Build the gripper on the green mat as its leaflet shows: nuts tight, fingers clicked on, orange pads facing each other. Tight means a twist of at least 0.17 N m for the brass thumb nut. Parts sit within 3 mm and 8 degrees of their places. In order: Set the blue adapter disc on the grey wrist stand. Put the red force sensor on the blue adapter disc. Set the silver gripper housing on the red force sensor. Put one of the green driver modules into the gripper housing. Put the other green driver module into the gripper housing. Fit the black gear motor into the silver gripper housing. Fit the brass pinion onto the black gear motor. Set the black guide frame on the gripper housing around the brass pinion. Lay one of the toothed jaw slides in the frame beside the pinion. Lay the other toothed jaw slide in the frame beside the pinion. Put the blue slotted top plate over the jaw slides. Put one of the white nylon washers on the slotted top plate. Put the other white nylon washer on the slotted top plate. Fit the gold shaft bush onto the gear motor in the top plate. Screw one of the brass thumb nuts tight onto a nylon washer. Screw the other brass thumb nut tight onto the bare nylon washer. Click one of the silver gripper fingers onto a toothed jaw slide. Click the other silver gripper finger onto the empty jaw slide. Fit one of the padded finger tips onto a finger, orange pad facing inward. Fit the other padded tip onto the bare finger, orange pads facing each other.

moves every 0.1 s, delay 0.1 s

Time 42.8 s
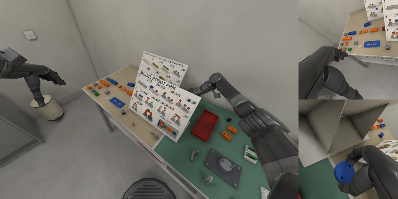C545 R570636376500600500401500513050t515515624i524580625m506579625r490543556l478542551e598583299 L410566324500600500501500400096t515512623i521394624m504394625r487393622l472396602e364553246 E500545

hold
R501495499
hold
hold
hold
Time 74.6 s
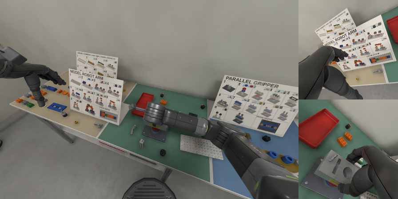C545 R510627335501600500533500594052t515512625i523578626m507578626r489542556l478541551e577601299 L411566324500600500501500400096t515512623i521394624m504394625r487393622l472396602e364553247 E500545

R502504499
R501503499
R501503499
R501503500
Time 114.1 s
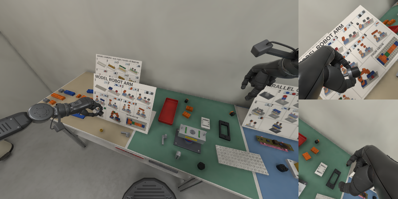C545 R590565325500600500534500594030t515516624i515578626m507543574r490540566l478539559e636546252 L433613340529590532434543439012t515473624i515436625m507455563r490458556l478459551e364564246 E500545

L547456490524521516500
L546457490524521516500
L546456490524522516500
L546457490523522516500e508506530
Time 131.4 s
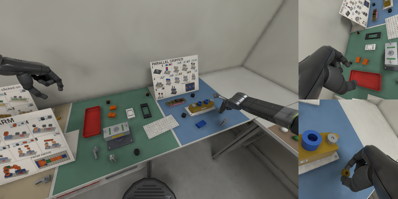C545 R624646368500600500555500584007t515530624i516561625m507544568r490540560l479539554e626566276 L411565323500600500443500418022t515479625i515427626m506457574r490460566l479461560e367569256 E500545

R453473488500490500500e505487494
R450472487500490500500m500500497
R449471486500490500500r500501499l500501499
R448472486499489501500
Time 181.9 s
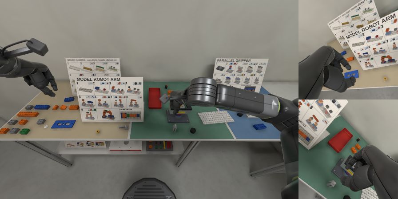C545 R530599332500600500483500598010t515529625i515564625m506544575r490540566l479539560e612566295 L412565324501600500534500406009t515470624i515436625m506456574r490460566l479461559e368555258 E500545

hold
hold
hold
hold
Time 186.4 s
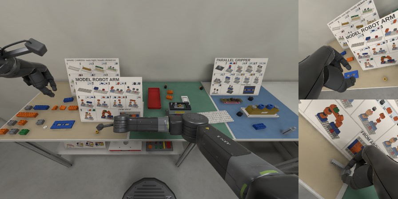C545 R461651338500600501480499598002t515534624i516558625m506544569r490540560l479539555e546595305 L411565324500600500534500406009t515470624i515436625m506456574r490460566l479461559e367555257 E500545

R503482500
R506473501t502516495i503484494m500500497l500501498
R515469503m500500497r499501498
R525467505500501500500
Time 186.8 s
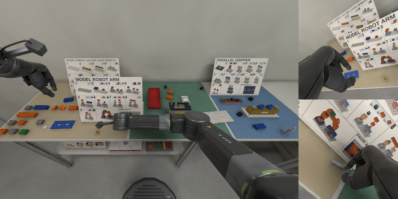C545 R462645338500600500480500598002t515535624i516559625m507544566r491541558l479540553e547593306 L411565324500600500534500406009t515470624i515436625m506456574r490460566l479461559e367555257 E500545

R534466508500502500500
R539463509500503500500m500501499r500502499l500501499e533482509
R541461511500503500500e535479508
R542460510500503500500e535479506
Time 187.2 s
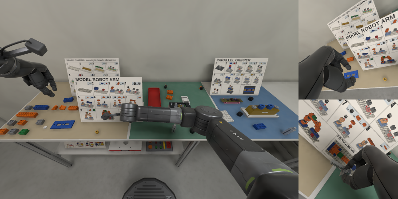C545 R474632342500600501482499598002t515535624i516559625m507544564r490542556l478541552e558588310 L411565324501600500534500406009t515470624i515436625m506456574r490460566l479461559e367555257 E500545

R542460510499503500500e534480503
R543460510e535480501
R542460510500502500500e534480499
R544462510500503499500e532479498
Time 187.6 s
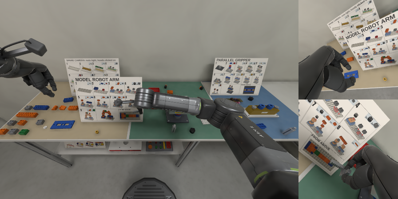C545 R490617346500600500486500599002t515535624i516559625m507545563r490543556l478542551e572580311 L411565324501600500534500406009t515470624i515436625m506456574r490460566l479461559e367555257 E500545

R546466511500503499500e534481495
R550473512500503500500e538485490
R553484513500503500500e541491485
R555495513500503500500e541496481
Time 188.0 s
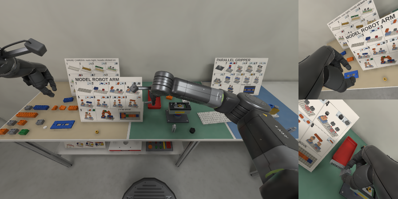C545 R508604351500600500490500599002t515535624i516559625m507545563r490543556l478542551e587573309 L411565324501600500534500406009t515470624i515436625m506456574r490460566l479461559e367555257 E500545

R556505513500503500500e539500478
R556511513500503500500e538503475
R555513513500503500500t503516495e535502474
R554514513500503500500
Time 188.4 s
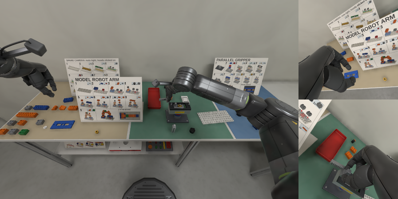C545 R529605356500600500494500600002t515535624i516559625m507545563r490543556l478542551e602572300 L411565324500600500534500406009t515470624i515436625m506456574r490460566l479461559e366555257 E500545

R552513513500503500500
R548513512
R538514509501502500500
R525518505501502500500
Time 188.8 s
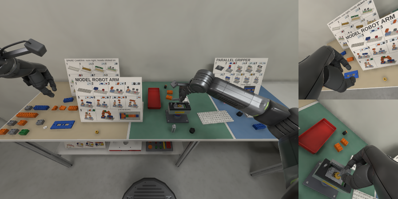C545 R549611362500600500497500600002t515535624i516559626m507545563r490543556l478542551e613573291 L411565324500600500534500406009t515470624i515436625m506456574r490460566l479461559e366555257 E500545

R513517502
R506511500
R502503500
hold
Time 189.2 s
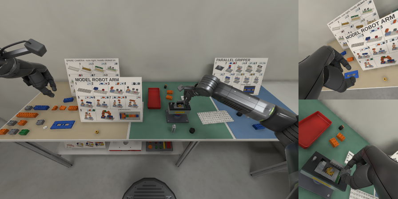C545 R556617364500600501499499600002t515535624i516559626m507545563r490543556l478542551e616575287 L411565324500600500534500406009t515470624i515436625m506456574r490460566l479461559e366555257 E500545

hold
R500499499
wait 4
R500498499
hold
hold
R501500499500501502500
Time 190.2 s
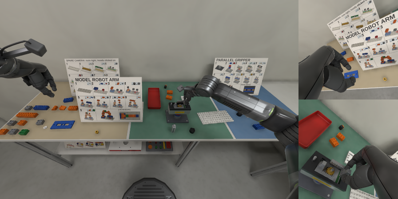C545 R556618364500600501499499600002t515535624i516559625m507545563r490543556l478542551e616575287 L411565324500600500534500406009t515470624i515436625m506456574r490460566l479461559e366555257 E500545

R502501498501501506500
R503503497501501509500
R503503496501501511500
R503504497501501511500
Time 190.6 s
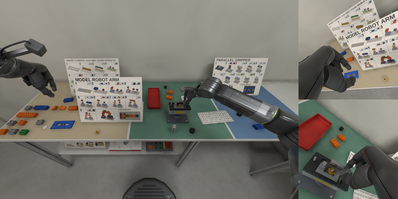C545 R556619363492600501500499600002t515535624i516559625m507545563r490543556l478542551e618576285 L411565324500600500534500406009t515470624i515436625m506456574r490460566l479461559e366555257 E500545

R503503497501500510500
R503504498501500507500
R502504499
R500505499
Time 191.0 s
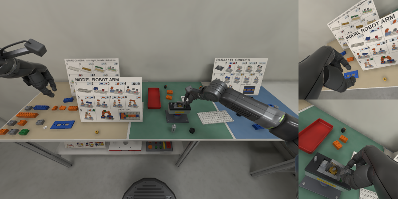C545 R557620363481598503501498600002t515535624i516559625m507545563r490543556l478542551e621577280 L411565324500600500534500406009t515470624i515436625m506456574r490460566l479461559e366555257 E500545

R500505499
R500504500
R501503501
R500503501500500499500e499498503
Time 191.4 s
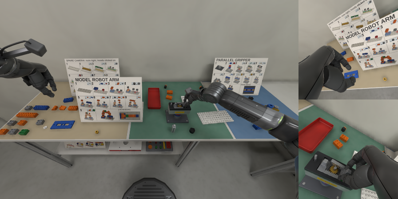C545 R557623363480598503501498600002t515535624i516559626m507545563r490543556l478542551e621578279 L411565324500600500534500406009t515470624i515436625m506456574r490460566l479461559e366555257 E500545

R500503501500500497500
R498503500500500493500
R496502499500500487500
R496501499500500486500
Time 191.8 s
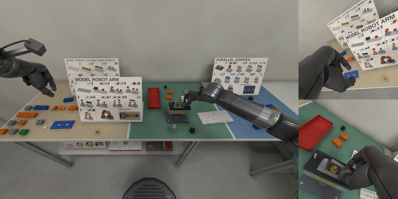C545 R556624363487599503501498600002t515535625i516559625m507545563r490543556l478542551e620578281 L411564324500600500534500406009t515470624i515436625m506456574r490460566l479461559e366555257 E500545

R498499499501500491500
hold
Rt504516494
R501499499
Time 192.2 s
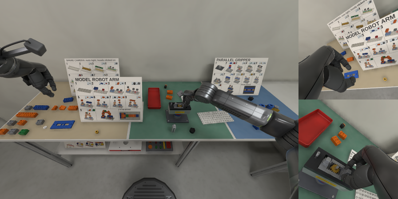C545 R556624363497600503501497600003t516535625i516559625m507545563r490543556l478542551e617578284 L411565324500600500534500406009t515470624i515436625m506456574r490460566l479461559e366555257 E500545

hold
Lt500502501i499496501
Lt500513502i499485502
Lt500527502i499470501
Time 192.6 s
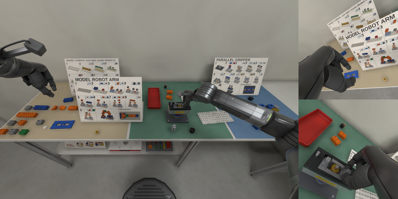C545 R556624363497600503501497600003t516535624i516559625m507545563r490543556l478542551e617578285 L411564324500600500534500406011t515472625i515434626m506456574r490460566l479461559e366555257 E500545

Lt500536499i500466498
Lt501530497i501474496
hold
Rt502516495 Lt500507498
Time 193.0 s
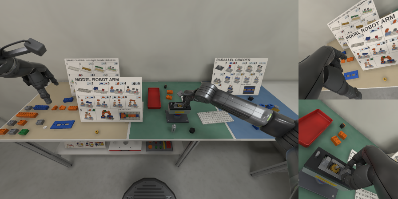C545 R556624363497600503501497600003t517535624i516559625m507545563r490543556l478542551e617578285 L411564324500600500534500406066t515509624i515398625m506456574r490460566l479461559e366555257 E500545

Li500497499
hold
Rt502514496i502486495
Rt501506498i501494498
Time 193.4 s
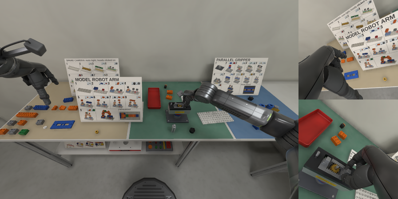C545 R556624363497600503501497600003t516534624i516559625m507545563r490543556l478542551e617578285 L411564324500600500534500406071t515512623i515395624m506456574r490460566l479461559e366555257 E500545

Rt500499500i500501500
hold
Rt500499500i499502500
Rt500498500
Rt501497500i500503500
Rt500497500
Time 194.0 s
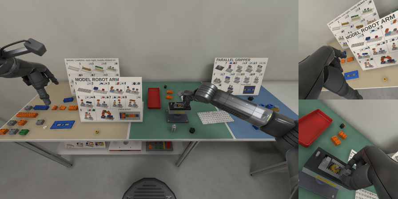C545 R556624363497600503501497600006t516532625i516561626m507545563r490543556l478542551e617578285 L411564324500600500534500406071t515512623i515395624m506456574r490460566l479461559e366555257 E500545

Ri500502500m500499503r500498502l500499502
hold
Rr500499502 Lt500499500i500501500
R501492499m500500502r500500501l501500501 L496505501500501500500t500494501i500506501
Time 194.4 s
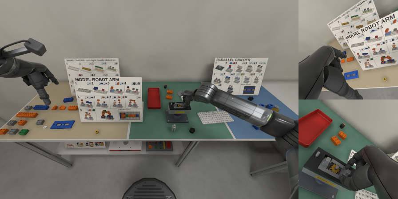C545 R556624363497600503501497600009t516530625i516564626m507544565r490541557l478541552e617578285 L411564324500600500534500406071t515512623i515395624m506456574r490460566l479461559e366555257 E500545

R501480498m500500501r500500501 L489514503500502500500t500488501i500511501
R506467494t499499500m500500502r500500502l500500502 L481524506500503500500t500486500i500510500
R511459486499500499500t499500500m500499503r500499504 L475531508500503500500t500487496
R519456478i499500500m500498504r500499504 L470536510500504500500t500493497i500507493
